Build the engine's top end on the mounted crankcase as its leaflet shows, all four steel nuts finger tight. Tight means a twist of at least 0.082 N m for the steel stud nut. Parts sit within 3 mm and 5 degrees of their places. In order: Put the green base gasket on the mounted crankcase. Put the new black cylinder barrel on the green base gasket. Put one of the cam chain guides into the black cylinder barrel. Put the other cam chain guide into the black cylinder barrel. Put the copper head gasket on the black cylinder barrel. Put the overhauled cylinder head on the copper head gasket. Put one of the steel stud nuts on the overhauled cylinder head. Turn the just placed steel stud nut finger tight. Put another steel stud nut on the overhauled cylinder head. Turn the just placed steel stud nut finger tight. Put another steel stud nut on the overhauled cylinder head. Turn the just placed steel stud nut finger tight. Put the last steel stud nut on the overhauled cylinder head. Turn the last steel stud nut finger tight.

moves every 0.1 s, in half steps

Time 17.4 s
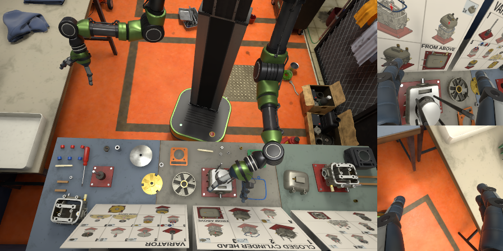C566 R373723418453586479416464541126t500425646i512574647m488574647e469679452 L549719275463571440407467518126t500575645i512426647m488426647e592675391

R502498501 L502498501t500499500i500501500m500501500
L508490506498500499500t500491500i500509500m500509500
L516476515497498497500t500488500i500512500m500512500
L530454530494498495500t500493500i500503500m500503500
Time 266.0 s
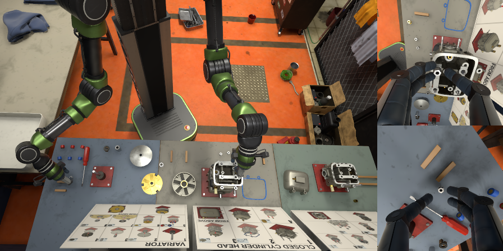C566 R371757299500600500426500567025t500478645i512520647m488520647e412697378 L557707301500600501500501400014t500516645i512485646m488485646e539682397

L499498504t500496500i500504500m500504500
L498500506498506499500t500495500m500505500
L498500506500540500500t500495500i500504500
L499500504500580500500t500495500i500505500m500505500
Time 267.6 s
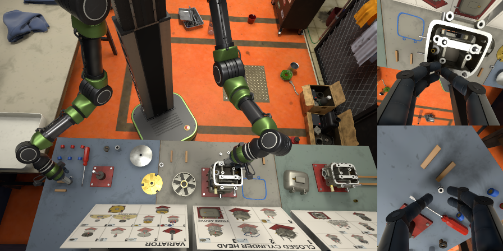C566 R371757299500600500426500567025t500478645i512520647m488520647e412697378 L556708302500600500400500490000t500509645i512492646m488493646e548670385

Lt500492497i500505498m500505498
L503496503t500496498i500503499m500503499
L504494501500498500500t500499500i500501500m500500501
L504494501500476500500t500501500i500498500m500498500
L503496500500438500500t500502500i500497500m500497500
L503498500500404500500t500503499i500495500m500496499
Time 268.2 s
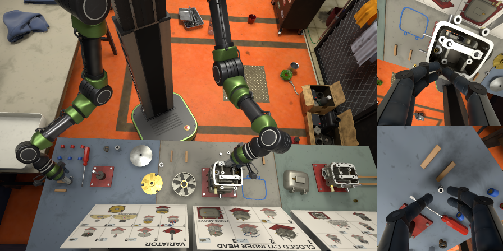C566 R371757299500600500426500567025t500478645i512520647m488520647e412697378 L556707302500600500405500469005t500513646i512490646m488490647e548671386

L503498500500386500500t500503499m500496499
L502498501498380499500i500497500
L502498501498378499500m500498500
L502498501498378499500
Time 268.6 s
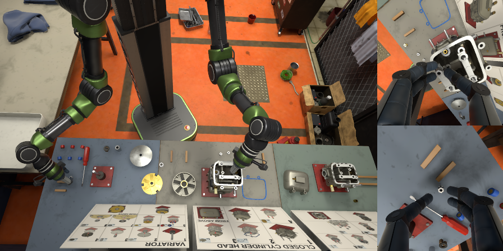C566 R371757299500600500426500567025t500478645i512520647m488520647e412697378 L557707302501600501449501414011t500515645i512487646m488487646e544679394

L502498501497378500500
L502498501497400500500
L502498501497440500500
hold
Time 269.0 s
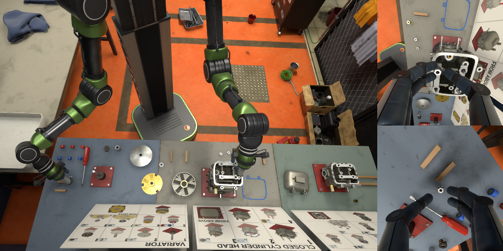C566 R371757299500600500426500567025t500478645i512520647m488520647e412697378 L557707301500600500499500400011t500515645i512487646m488486646e540682397

hold
L500500503
hold
L501500506t500504500i500495500m500495500
L504500511501514498500m500494500
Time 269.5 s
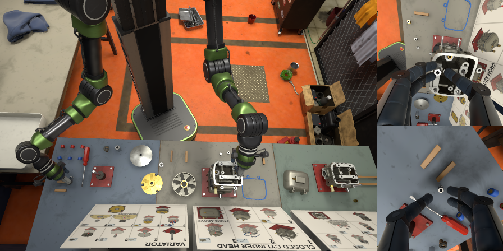C566 R371757299500600500426500567025t500478645i512520647m488520647e412697378 L557707301500600500499500400015t500517645i512485646m488484646e540683398

L505502519500524497500
L498500524498524499500t500502501
L493498528i500498500m500500501
L490496525
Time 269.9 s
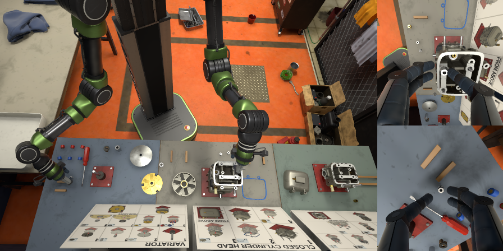C566 R371757299500600500426500567025t500478645i512520647m488520647e412697378 L557707305501600500488500401024t500523646i512481646m488481647e540684400

L491500521
L492500519t500496499
L496502517t500494498
L500502518t500493498
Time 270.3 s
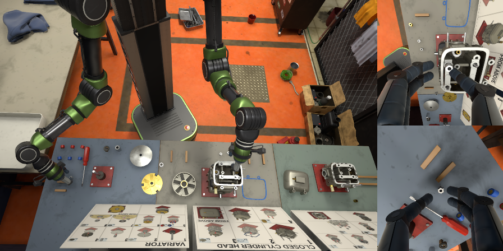C566 R371758299500600500426500567025t500478645i512520647m488520647e412697378 L555707307501600499487499401027t500525647i512481646m488481647e539686402

L503502518t500492497
L508502519t500491497
L513500519t500490497
L520500516t500491498
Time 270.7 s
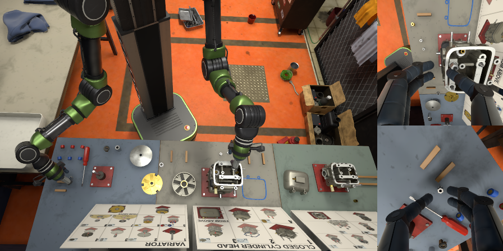C566 R371757299500600500426500567025t500478645i512520647m488520647e413697378 L555708309500600500487500401021t500519645i512481646m488481647e539687404

L524498512t500494499
L529500506
L521500499t500502501
L515498494t500505501
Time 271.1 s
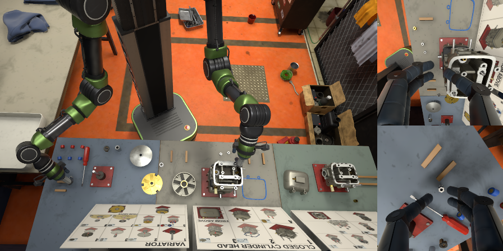C566 R372757299500600500426500567025t500478645i512520647m488520647e413697378 L559708310501600500487500401016t500515644i512481646m488481647e540687404

L509496489t500506502
L506498487t500507502
L501500486t500507502
L499500486t500508502
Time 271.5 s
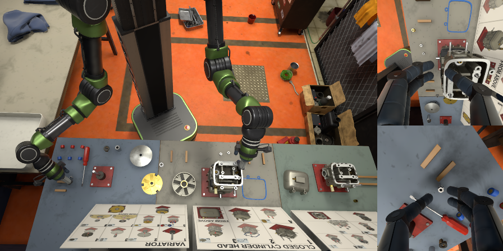C566 R372757299500600500426500567025t500478645i512520647m488520647e412697378 L561707308501600500488500401019t500517645i512481646m488481647e541685402

L495500488
L489498491t500506501
L487496494t500504501
L486496499
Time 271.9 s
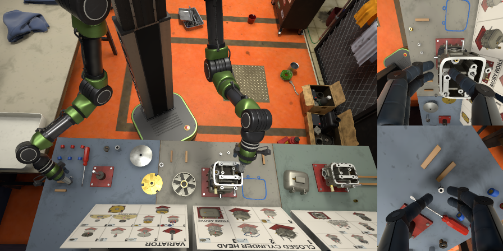C566 R371757299500600500426500567025t500478645i512520647m488520647e412697378 L559707305501600500488500401026t500524646i512481646m488481647e541685401

L486496501
L485498506t500498500
L485498509t500496499
L487498510t500495499
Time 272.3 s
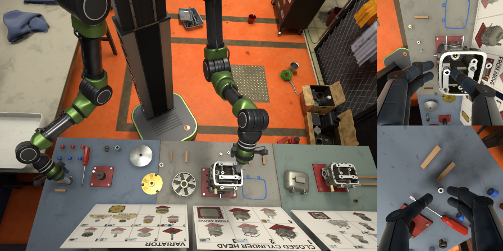C566 R371757299500600500426500567025t500478645i512520647m488520647e412697378 L557707306501600500487500401027t500526647i512481646m488481647e540685401

L490498512t500494498
L493500515t500493498
L494500516t500492498
L499502517t500491498
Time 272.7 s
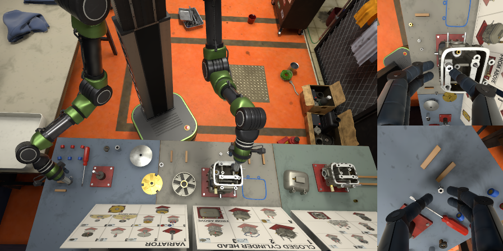C566 R371758299500600500426500567025t500478645i512520647m488520647e412697378 L555707307501600500487500401027t500525646i512481646m488481647e539686402

L503502518t500490498
L509502520
L515500520t500491497
L520500516
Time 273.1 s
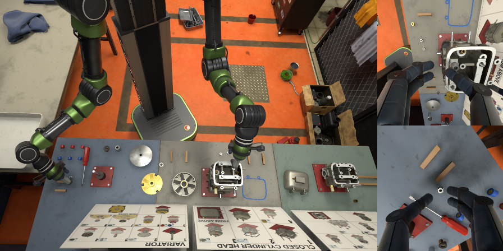C566 R371757299500600500426500567025t500478645i512520647m488520647e413697378 L555708310501600500487500401018t500517644i512481646m488481647e539687404

L522500511
L523500503t500500501
L518498500t500504502
L515498494t500506502
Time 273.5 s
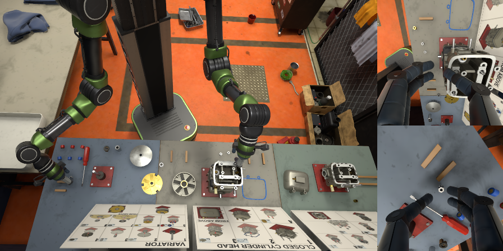C566 R372757299500600500426500567025t500478645i512520647m488520647e413697378 L559708310501600500487500401016t500515644i512481646m488481647e540687404

L512498489t500507502
L509500486t500507502
L503500484t500508502
L499500486t500508502
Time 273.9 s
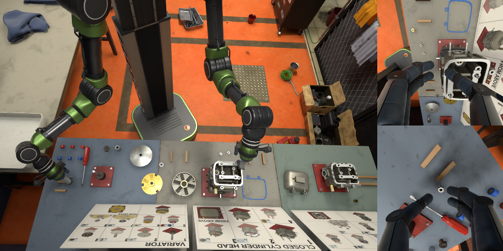C566 R372757299500600500426500567025t500478645i512520647m488520647e412697378 L561708308501600500488500401019t500517645i512481646m488481647e541685402

L492498488t500509502
L489498491
L487498494
L486496499
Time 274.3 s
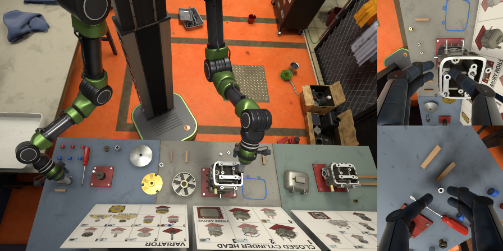C566 R371757299500600500426500567025t500478645i512520647m488520647e412697378 L559708305501600500488500401027t500526647i512481646m488481647e541685401

L487496500t500499500
L488498495t500497499
L492500488t500496499
L495500488t500496499
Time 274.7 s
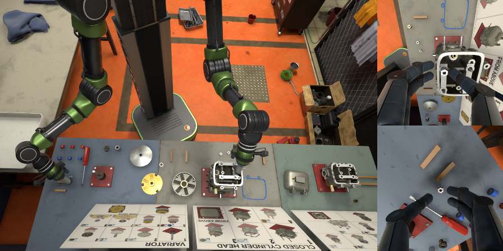C566 R371757299500600500426500567025t500478645i512520647m488520647e412697378 L557707304501600500487500401025t500523646i512481646m488481647e540684400

Lt500497499
hold
Lt500498500
Lt500499500
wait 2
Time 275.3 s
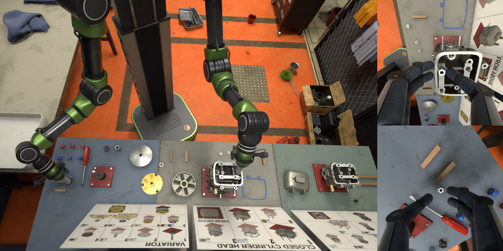C566 R371757299500600500426500567025t500478645i512520647m488520647e412697378 L557707303501600500487500401022t500520645i512481646m488481647e540684399

L496498515
L493498525
L492498529
L494500526
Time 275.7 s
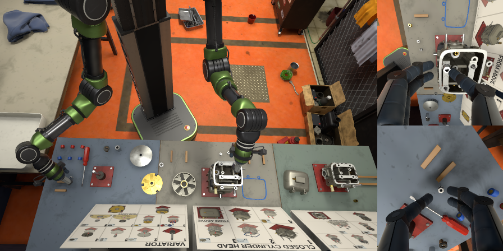C566 R371757299500600500426500567025t500478645i512520647m488520647e412697378 L556707306501600500487500401026t500525646i512481646m488481647e539685401

L498502522t500496499
L503502521t500493499
L508502522
L515502520t500491498
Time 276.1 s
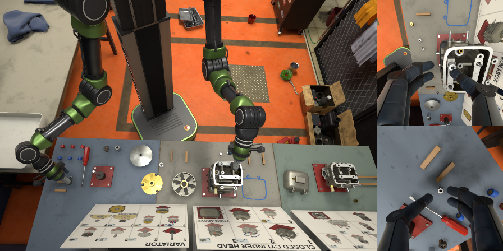C566 R371758299500600500426500568025t500478645i512520647m488520647e412697378 L555707308500600499487499401028t500526647i512481646m488481647e539686403

L522502518t500489497
L531500513t500489497
L536500504t500488497
L538500498t500487496
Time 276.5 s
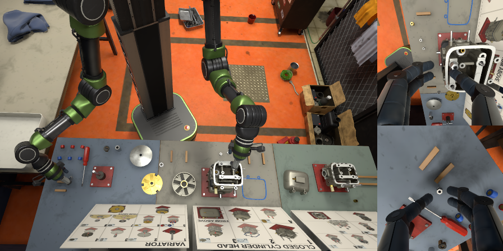C566 R370758299500600500426500568025t500478645i512520647m488520647e412697378 L555708309499600500485500401027t500525647i512481646m488481647e539687404

L540500492t500486496
L540500489t500486496
L539500488t500487496
L536498488
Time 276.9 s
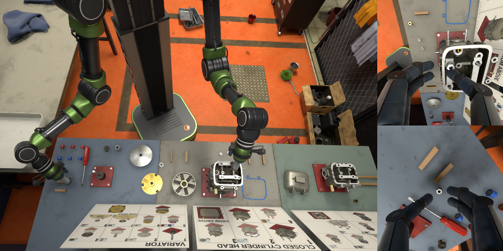C566 R370758299501600500426500568025t500478645i512520647m488520647e413697378 L555708307498600500484500401021t500519645i512481646m488481647e540685402

L533498491
L529496493
L521496499
L500498510
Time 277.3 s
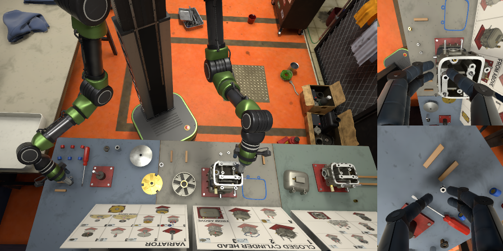C566 R373757298500600500426500567025t500478645i512520647m488520647e413697378 L560708305500600500487500401019t500518645i512481646m488481647e541684401

L481496513t500490497
L473494514
L472496516t500494498
L470500517
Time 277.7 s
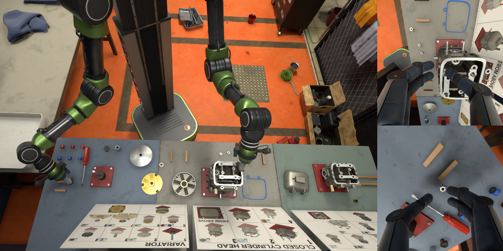C566 R373757298500600500426500567025t500478645i512520647m488520647e413697378 L560707306502600499489499401019t500518645i512481646m488481647e540685402

L471502520t500494498
L469502522t500494498
L473502524
L475504524
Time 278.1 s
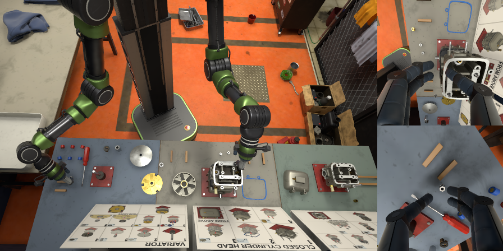C566 R372757299500600500426500567025t500478645i512520647m488520647e413697378 L560707309502600499490499400017t500516644i512481646m488481647e540686403

L482502519
L502500507t500501501
L519502495t500506502
L526502487t500507502
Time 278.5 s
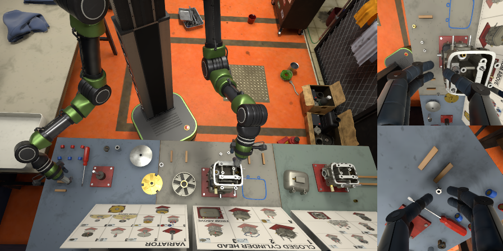C566 R370758299500600500426500568025t500478645i512520647m488520647e412697378 L557708310501600500487500401014t500512643i512481646m488481647e539687404

L521502487t500507502
L513500485t500510503
L500500484t500511503
L493498486t500510503
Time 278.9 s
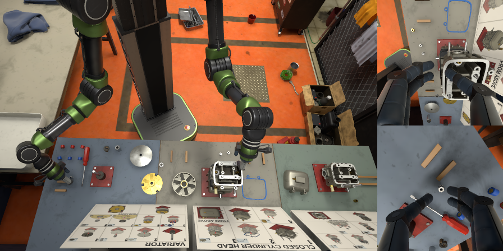C566 R372757299500600500426500567025t500478645i512520647m488520647e413697378 L561708307501600500488500401020t500518645i512481646m488481647e541685402

L488498490t500509502
L485498493
L483498499t500504501
L483496502
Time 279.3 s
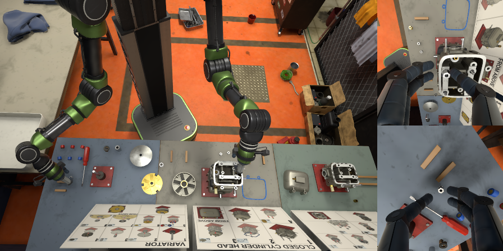C566 R371757299500600500426500567025t500478645i512520647m488520647e412697378 L558708305501600500488500401028t500526647i512481646m488481647e540685401

L484498497500500500500t500498500
L488500490t500496499
L492500488t500495499
Lt500496499
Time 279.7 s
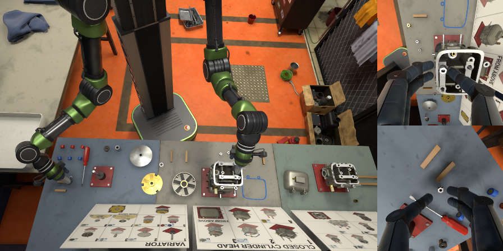C566 R371757299500600500426500567025t500478645i512520647m488520647e412697378 L556708304501600500488500401024t500523646i512481646m488481647e539684399

Lt500497499
hold
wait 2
L505498497500516500500t500498500i500502500m500502499
L509498489500530500500t500497499m500504499
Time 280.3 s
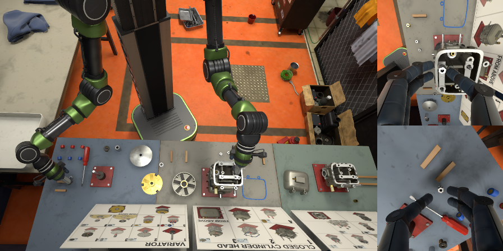C566 R371757299500600500426500567025t500478645i512520647m488520647e412697378 L556708303501600500485500401022t500520645i512481646m488482647e540684399

L509496489499528502500t500498500m500502499
Lt500496499i500502499m500504499
Lt500500501i500501500m500499500
Lt500497499i500503499m500502499
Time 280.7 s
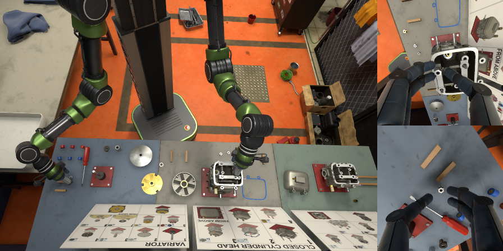C566 R371757299500600500426500567025t500478645i512520647m488520647e412697378 L557708301500600500474500404015t500517645i512483646m488485646e541682397

L499498504500500500500t500501501i500500501m500498501
hold
L500500503t500497501i500503501m500503501
Lt500495500i500504500m500505500
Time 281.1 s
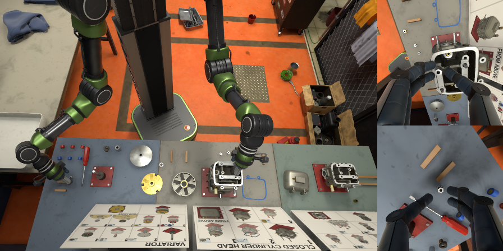C566 R371757299500600500426500567025t500478645i512520647m488520647e412697378 L557708302500600500474500404014t500516646i512485647m488485647e541682397

Lt500495500i500505500m500505500
Lt500495500i500505500m500505500
Lt500495500i500505500m500505500
Lt500495500i500505500m500506500
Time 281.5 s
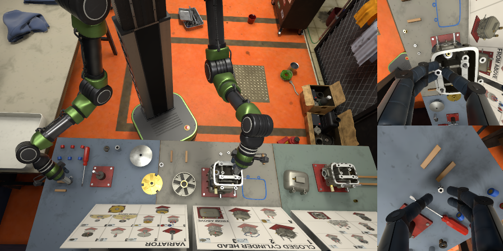C566 R371757299500600500426500567025t500478645i512520647m488520647e412697378 L557708302500600500474500404003t500510646i512490647m488489647e541682397

Lt500499500i500505500m500506500
Lt500498499i500503500m500503499
Lt500494497i500503498m500506497
Lt500489495i500505497m500508495
Lt500487494i500507496m500511495
Lt500488495
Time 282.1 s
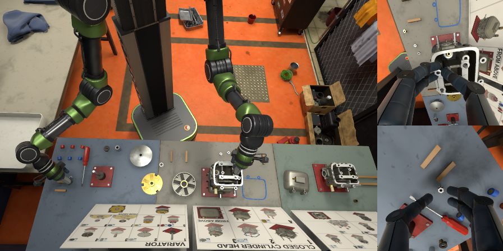C566 R371757299500600500426500567025t500478645i512520647m488520647e412697378 L557708302500600500474500404000t500509645i512493646m488490647e541682397

L502498504500524500500t500492497i500503499m500509497
L501498506500564500500
L501498506500600500500
L501498506500620500500t500491496i500505498
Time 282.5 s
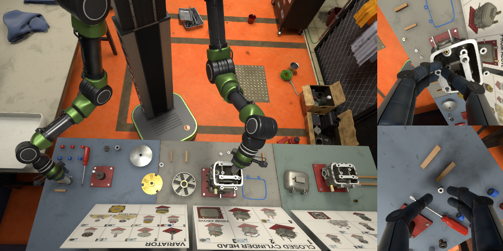C566 R371757299500600500426500567025t500478645i512520647m488520647e412697378 L556708302501600501446501416000t500509646i512493646m488492647e543680395

L501498506499626502500t500489495m500508496
L503498505499628502500t500488495i500506497
L503496505500606503500
L505496504500566503500t500489495
